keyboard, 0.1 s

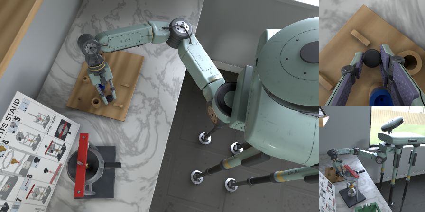R -165 1005 407, 21 86 -46, -91 0 -42, 27. Base. Camera 1045, 5 94 34, 100 -5 0

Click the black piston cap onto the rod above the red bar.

> r11 x12
